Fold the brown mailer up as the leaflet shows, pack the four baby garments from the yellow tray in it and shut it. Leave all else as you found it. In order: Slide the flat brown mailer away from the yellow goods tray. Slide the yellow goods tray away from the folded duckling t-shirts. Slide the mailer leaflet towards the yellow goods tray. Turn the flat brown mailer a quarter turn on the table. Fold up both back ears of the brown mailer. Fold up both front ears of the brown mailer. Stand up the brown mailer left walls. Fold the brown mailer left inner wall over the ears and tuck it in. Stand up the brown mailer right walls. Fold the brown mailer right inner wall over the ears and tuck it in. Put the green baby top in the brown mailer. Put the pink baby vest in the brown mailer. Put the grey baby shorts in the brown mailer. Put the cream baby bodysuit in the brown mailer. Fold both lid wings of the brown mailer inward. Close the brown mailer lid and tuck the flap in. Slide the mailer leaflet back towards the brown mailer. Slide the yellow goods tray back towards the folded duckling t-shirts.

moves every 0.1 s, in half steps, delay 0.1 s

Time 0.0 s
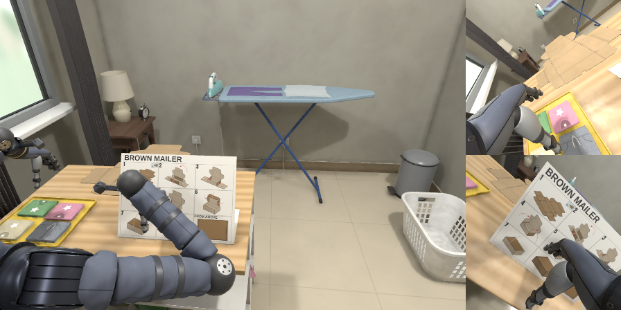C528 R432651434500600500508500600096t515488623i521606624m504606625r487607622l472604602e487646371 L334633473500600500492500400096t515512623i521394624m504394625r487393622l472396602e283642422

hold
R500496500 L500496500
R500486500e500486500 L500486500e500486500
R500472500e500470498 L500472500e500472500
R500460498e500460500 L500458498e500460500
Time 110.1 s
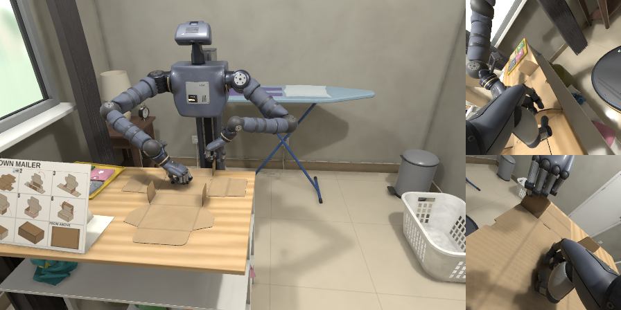C528 R440686531501600499599499486006t518531605i518562606m506543574r490540566l479539560e358612579 L478674557498599483599500486007t517469607i518438608m506456574r490460566l479461559e571642593

Ri500502502
Rt500502500i500499501m500500499r500500499l500500499
Rt500504499i500497500m500500497r500500497l501500497 L500500498
hold
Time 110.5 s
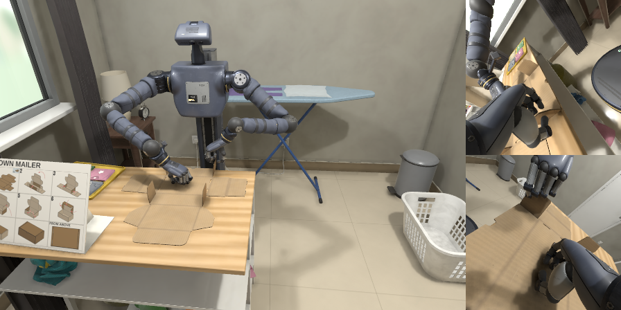C528 R440686531501600499599499486004t518533604i519561605m506543573r490540565l479539558e358613579 L478674557498598483599500487007t517469607i518438608m506456574r490460566l479461559e571642594

Ri500498501m500500497r500500497l501501497 L499500496
Rt500500501i500500502m500500497r500500497l501500497
Rt500499502m500500497r500500497l500500498 L497500496
Rt500498502i499501503m500500497r500501498l500501498
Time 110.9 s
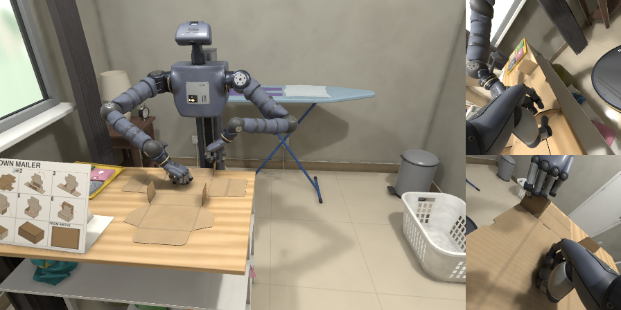C528 R441686530501600499599499486001t518536603i519559604m506543569r490540561l479539555e358613579 L478674556498599483599500487007t517469607i518438608m506456574r490460566l479461559e571642593

Rt500497502i499502503m500500499l500501500
Rm500500501r500501501l500500501
Rm500500503r500500502l500499502 Lt500495500i500505500
Ri499503503r500500502l500499502
Rt500497503m500500503r500500502l500500502 Li500505500
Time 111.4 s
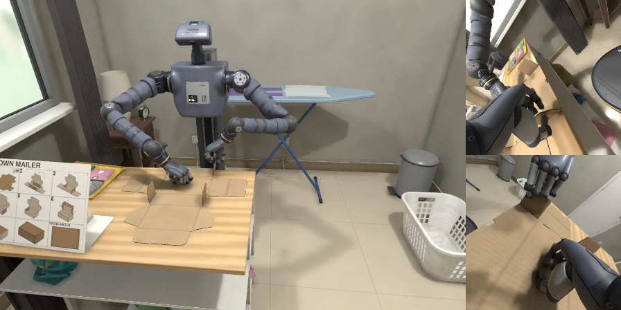C528 R441686530501600499599499486001t518535603i519559604m507543570r490541562l479539556e358613579 L478674556498598483599500487002t517466607i518441608m506456574r490460566l479461559e571642593

Rr500500502 Li501505500
Rt500496503l501500502 Li501505500
Rm500500501 Lt500504499i501505499
Rr500500501 Lt500501499i500501499m500500499
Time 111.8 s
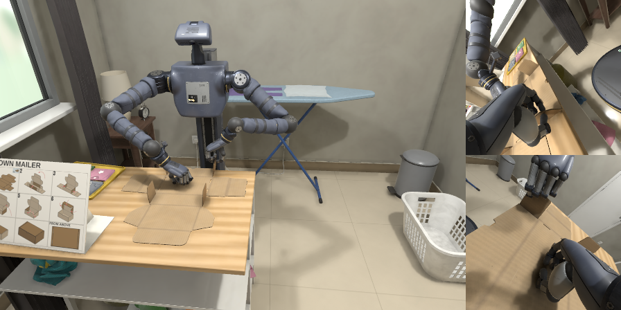C528 R441686530501600499599499486001t518536604i519560604m507543572r490541564l479539558e358613579 L478674556498598483599500486000t517465607i519447608m506456575r490460566l479461559e571642593

Rm500500501 Lt501496498i501504498m500500498r500500498l500500499
Lt501491496i501506496m500500497r500500497l501500497
Lt500498501i500502501m500500501r500500501l501500500
Lt500499499i500502499m500500501r500500501
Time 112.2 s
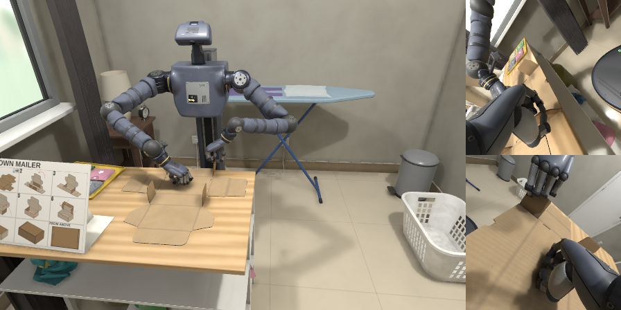C528 R441686530501600499599499486001t518536604i519560604m507543572r490541565l479539558e358613579 L478674556498598483599500486000t517464606i519448608m506456573r490460565l479461558e571642593

Lt501495497i501505497m500500498r500499499l500499499
L498502498t501491495i501508495r500500497l500500497
Rr500500499l500500499 L494502499t501492496m500500497r500500497
L491496494t501491496i501509495m500500497r500500497l501500498
Rm500500499 L493488485m500500497r500500497l501499498
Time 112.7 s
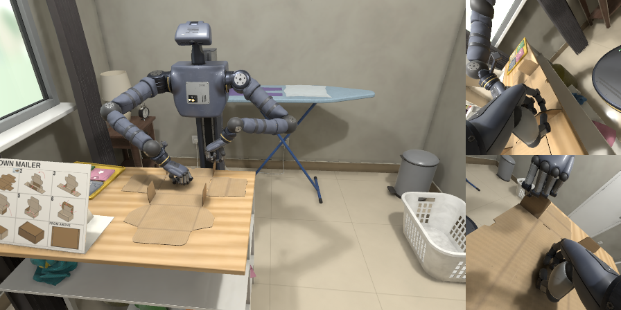C528 R441686530501600499599499486001t518536604i519560604m507543572r490541564l479539558e358613579 L477674556498598483599500487000t518463606i523448608m506456570r490460562l479461556e570643592

Rt500497502 L497482472m500500497r500500497l501499498
L495480462m500500497r500500497l500500498
L493482452
Ri499502503 L492484447m500500497r500499498l500500498
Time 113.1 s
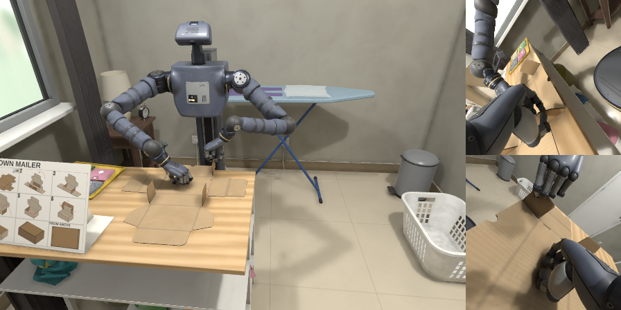C528 R440686530501600499599499486001t518535604i519560604m507543572r490541564l479539558e358613579 L476670551498599483599500486000t518463606i519449608m506456566r491460559l479460553e567642588

L494490444
Rr500500499 L494498442
Rm500501499l500500499 L494506442m500499498r499499499l500499499
L492514445
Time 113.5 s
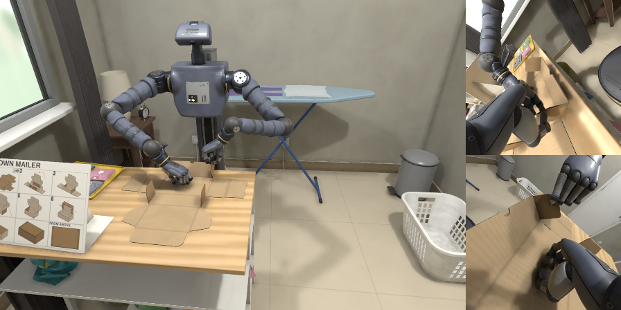C528 R440686530501600499599499486001t518535604i519560605m507543572r490541564l479539558e358613579 L475668541498599483599500486000t518463606i519449608m506456564r491459558l479460552e563642583

L493522448
L494526454t500492496r500499499l500499499
L495528462
L496528468
